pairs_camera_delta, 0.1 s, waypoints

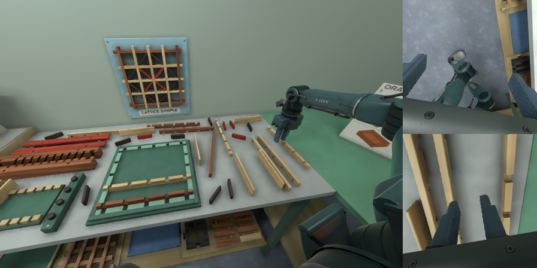R 355 21 678, -1 80 59, 94 -19 27, 28. L -468 275 210, 0 80 59, 33 -56 76, 110. Base. Head -24 36. Camera 492, 0 -81 -59

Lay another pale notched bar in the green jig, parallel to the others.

R: position x=+45 y=-7 z=+26 rotation rx=+0.5 ry=+5.2 rz=+3.3 | L: position x=+1 y=+0 z=-1 rotation rx=+0.1 ry=+0.0 rz=+0.0 | base forward=+0 left=+0 turn_left=+0.0
